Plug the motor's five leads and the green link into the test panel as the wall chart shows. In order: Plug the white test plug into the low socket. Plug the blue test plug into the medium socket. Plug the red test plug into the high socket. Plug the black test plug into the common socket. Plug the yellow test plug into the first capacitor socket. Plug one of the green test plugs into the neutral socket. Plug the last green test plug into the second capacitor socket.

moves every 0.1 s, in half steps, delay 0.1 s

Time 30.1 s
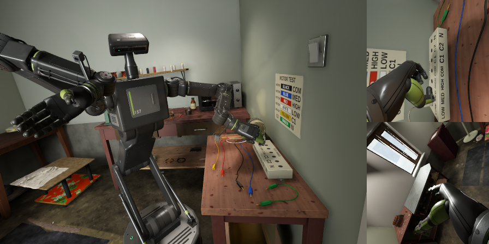C516 R422512346525513404406527479096t515488623i521606624m504606625r487607622l472604602e369470390 L577597447555578529443510582012t517472606i518434608m506457574r490459564l478461558e556537525

L456494425463480531500r500500502
L459496425463480531500
L462498427463480531500e494516458
L464500428461480529500l501500500
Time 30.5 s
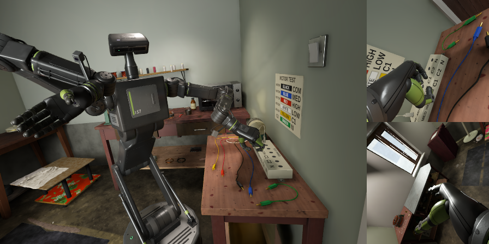C516 R422512346525513404406527479096t515488623i521606624m504606625r487607622l472604602e369470390 L566597429532594512429515568012t517472606i518434608m506457574r490459566l478461559e555542514

L465500429461480529500
L466504432463480531500
L468504433463480531500
L467508437464480529500
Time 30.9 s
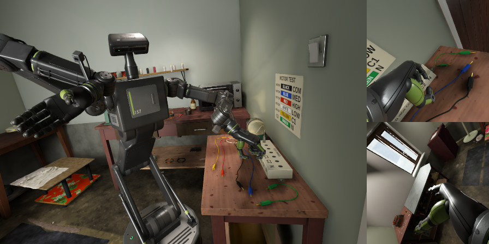C516 R422512346525513404406527479096t515488623i521606624m504606625r487607622l472604602e369470390 L558598412509599488415514551012t517472606i518434608m506457574r490459566l479461559e553547506

L469512438462480528500e482532476
L473516443463482526500
L474518452468484527500
L478522464474486521500
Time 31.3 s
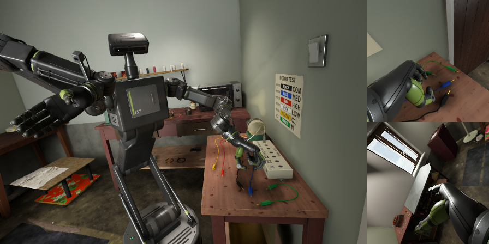C516 R422512346525513404406527479096t515488623i521606624m504606625r487607622l472604602e369470390 L551601398492592462407507536012t517472606i518434608m506457574r490459566l479461559e549554500

L485524476481490514500
L492522487
L496516495
L498508499
